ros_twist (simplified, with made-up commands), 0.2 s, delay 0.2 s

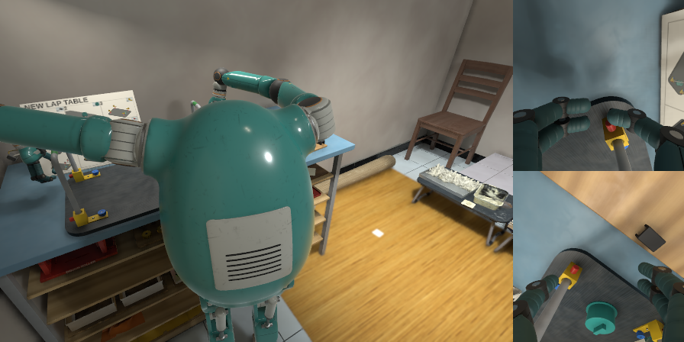R 572 -9 953, -10 23 -97, -54 -83 -14, 100, tips 0 -60 146, 12 57 146, -12 58 147. L 410 617 906, 7 -22 -97, 98 -14 10, 18, tips 0 18 129, 12 -17 131, -12 -17 131. Base. Camera -604 87 1466, 82 -20 -54, -25 -97 -1

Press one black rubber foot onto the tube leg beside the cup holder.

right_twist: {linear: {x: -0.033, y: -0.131, z: -0.049}, angular: {x: -0.27, y: -0.33, z: 1.38}}
right_gripper: {position: 0.073}
right_thumb: {thumb_x: 0.000, thumb_y: 0.020, thumb_z: 0.000}
right_index: {index_x: 0.000, index_y: -0.031, index_z: 0.000}
right_middle: {middle_x: 0.000, middle_y: -0.036, middle_z: 0.000}
left_twist: {linear: {x: 0.000, y: 0.000, z: 0.000}, angular: {x: 0.00, y: 0.00, z: 0.00}}
left_gripper: {position: 0.018}
left_thumb: {thumb_x: 0.000, thumb_y: 0.000, thumb_z: 0.000}
left_index: {index_x: 0.000, index_y: 0.000, index_z: 0.000}
left_middle: {middle_x: 0.000, middle_y: 0.000, middle_z: 0.000}
cmd_vel: {linear: {x: 0.000, y: 0.000}, angular: {z: 0.00}}
